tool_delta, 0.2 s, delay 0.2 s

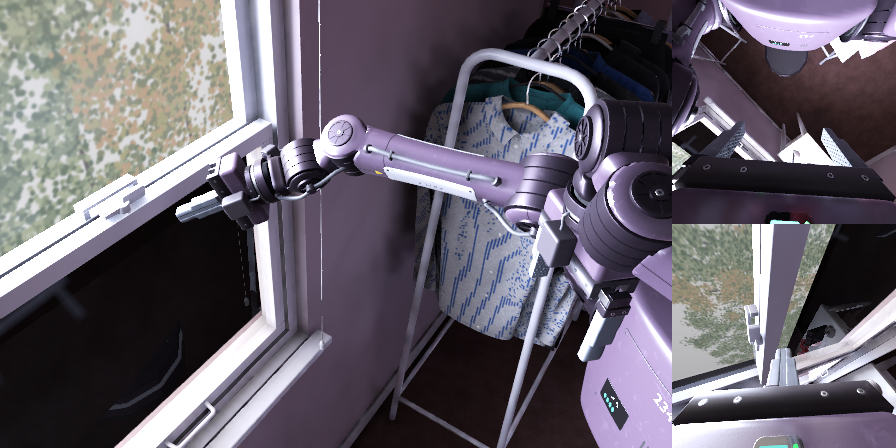R -229 590 728, -91 41 -5, 41 91 2, 0. L 253 478 436, 0 100 0, 17 0 -99, 110. Camera 2074, 1 64 77, 100 -1 0

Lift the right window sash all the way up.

R500537516 L501500540500500500500
